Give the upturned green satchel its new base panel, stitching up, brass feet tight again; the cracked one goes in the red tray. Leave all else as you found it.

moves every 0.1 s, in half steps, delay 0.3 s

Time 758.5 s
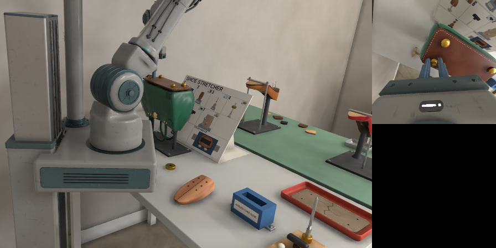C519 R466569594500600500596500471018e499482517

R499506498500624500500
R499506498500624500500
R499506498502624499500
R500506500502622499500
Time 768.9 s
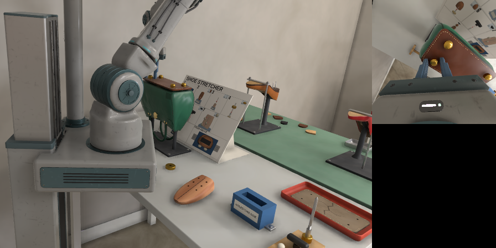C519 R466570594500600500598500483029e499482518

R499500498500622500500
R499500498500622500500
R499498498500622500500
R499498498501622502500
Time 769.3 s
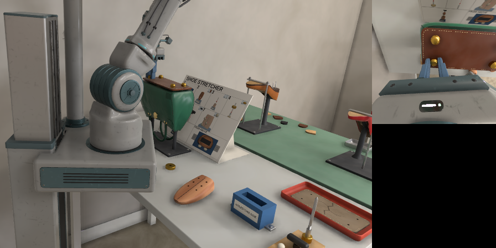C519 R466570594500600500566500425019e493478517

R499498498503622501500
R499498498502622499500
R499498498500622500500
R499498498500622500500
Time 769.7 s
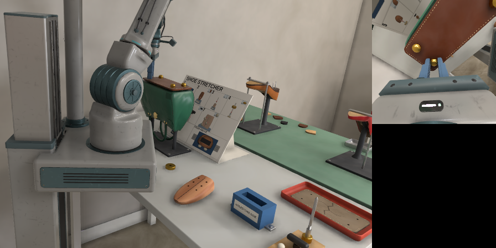C519 R466570594500600500482500402019e485474516

R499498498500622500500
R499498498502622499500
R499498498502622499500
R499498498503622501500
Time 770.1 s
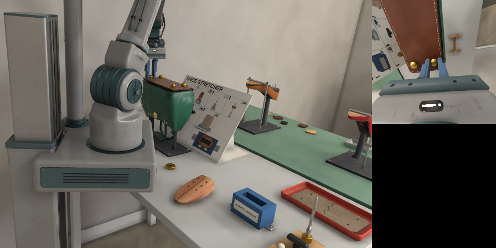C519 R466570594500600500412500452019e478472516

R499498498501622502500
R499498498501622502500
R499498498501622502500
R499498498501624502500
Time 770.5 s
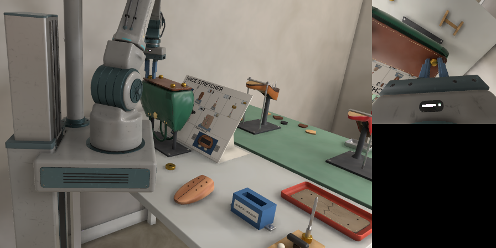C519 R466570594500600500408500539019e471471516

R499498498501624502500
R499498498502622499500
R499498498502622499500
R499498498503622501500
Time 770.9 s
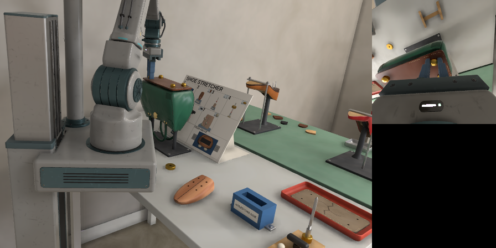C519 R466570594500600500474500596019e466470516

R499498498503606501515
R499498498500522500511
R499498498500432500500
R499498498500386500500
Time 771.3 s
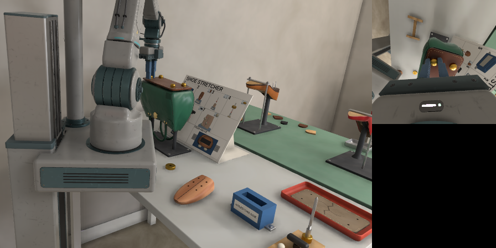C519 R466570594500600500558500582019e461470516

R499498498500376500500
R502498499499376498500
R502500499499378498500
R500500500500378500500
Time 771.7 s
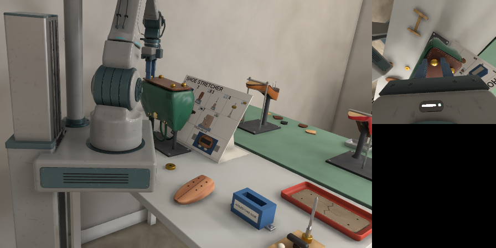C519 R466570594500600500516500599034e462470516

R500500500498378501500
R500500500497378499500
R500500500499378498500
R500500500500378500500
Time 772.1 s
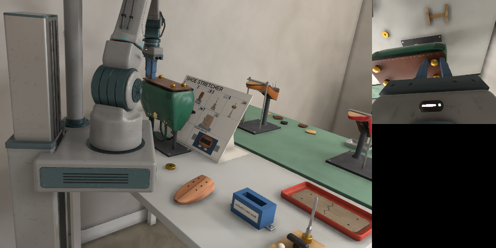C519 R466570594500600500441500581030e468470516

R502500499500378500500
R500500500499378498500
R499500498497378499500
R499500498497378499500
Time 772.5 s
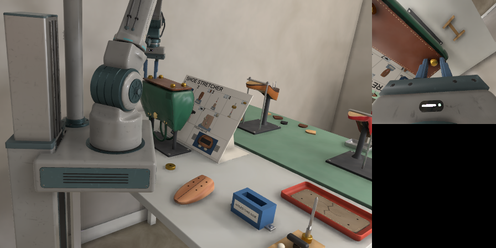C519 R466570594500600500400500504030e474471516

R501502502500378500500
R500500500500378500500
R499500498498378501500
R500500500498378501500
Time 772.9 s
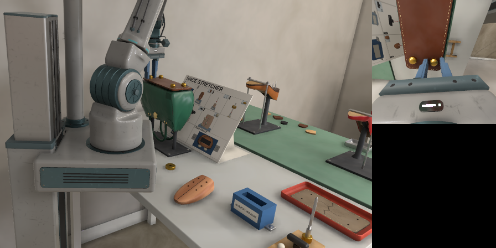C519 R466570594500600500443500418030e480473516

R500502500500378500500
R500500500500378500500
R500500500499378498500
R500500500499378498500
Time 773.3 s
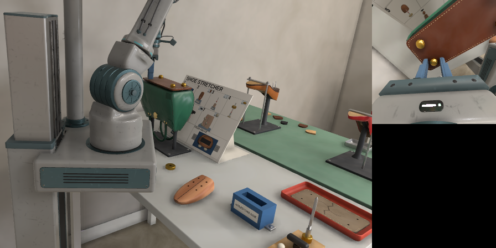C519 R466570594500600500529500404030e488476516

R500500500500386500500
R501500497500428500500
R502500499500474500500
hold
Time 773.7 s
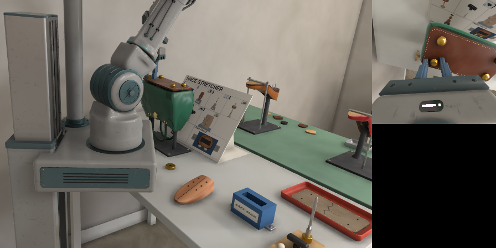C519 R466570594500600500593499463030e496480517

hold
R499500498500550500470
R499500498501600502500
R498498501501620502500
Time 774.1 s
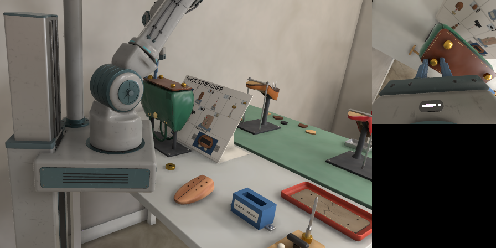C519 R466570594500600500599500483030e499482517

R500498500500622500500
R500498500502622499500
R502498499502622499500
R502498499500622500500
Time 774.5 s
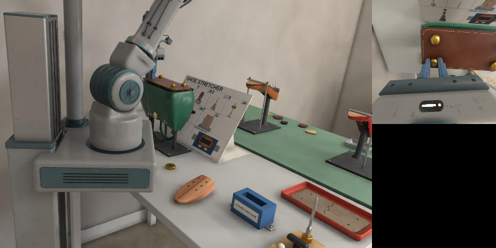C519 R466570594500600500574500433019e494479517

R502498499500622500500
R501498497500622500500
R501498497502624499500
R501498497502624499500
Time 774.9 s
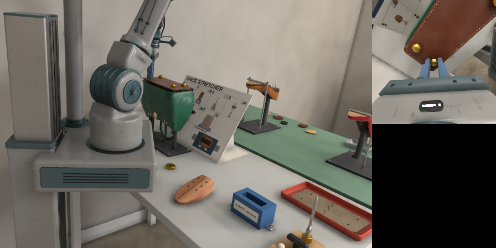C519 R466570594500600500493500400018e485475516

R501498497500622500500
R501498497500622500500
R501498497500622500500
R499498498500622500500
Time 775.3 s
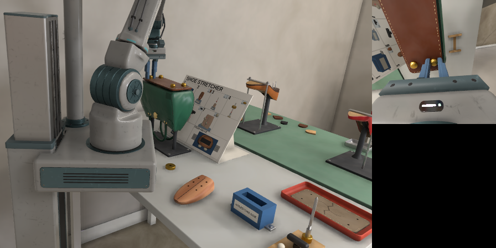C519 R466570595500600500418500443018e478472516

R499498498500622500500
R499496498503622501500
R499496498503622501500
R499496498501622502500
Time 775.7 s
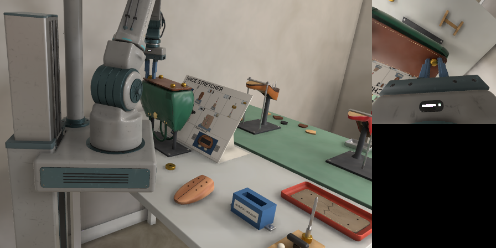C519 R466570595500600500404500529018e472471516

R499496498500622500500
R499496498500622500500
R499496498502622499500
R499496498502622499500
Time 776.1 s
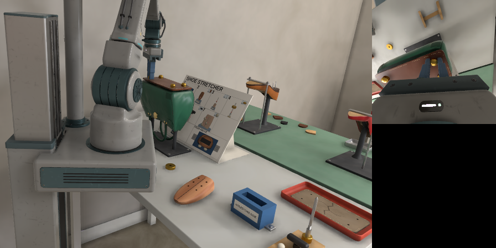C519 R466570594500600500463500593018e466470516

R499496498502606499515
R499496498502522499511
R499498498500432500500
R502502499500386500500
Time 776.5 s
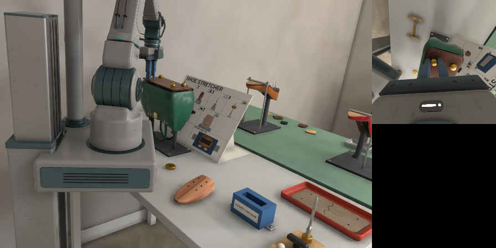C519 R466570594500600499558500582018e461470517

R503502501500378500500
R500500500500378500500
R499498498499378498500
R500500500499378498500
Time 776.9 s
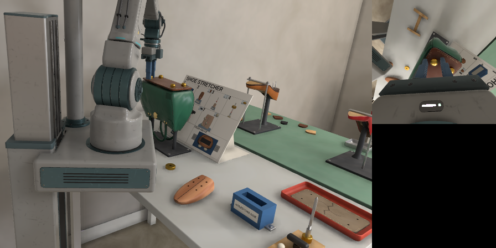C519 R466570594500600500515500599029e463470516

R500500500497378499500
R500500500498378501500
R500500500498378501500
R501500497500378500500
